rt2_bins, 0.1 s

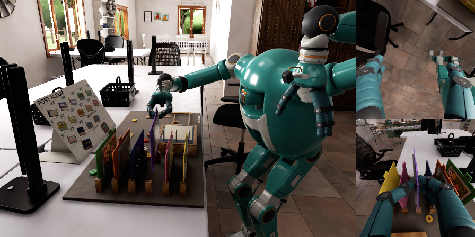R 588 24 958, 39 84 -37, 91 -42 0, 1, tips 0 -9 145, 12 9 146, -12 9 146. L 320 424 1053, 0 0 -100, 0 -100 0, 126, tips 0 75 145, 12 -74 147, -12 -74 147. Base. Camera 826 863 1275, -33 -87 -35, -94 35 1

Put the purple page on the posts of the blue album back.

0 122 116 138 129 129 128 255 128 128 128 128 128 128 128 128 128 128 128 128 128 128 128 0 128 128 128 128 128 128 128 128 128 128 128 128
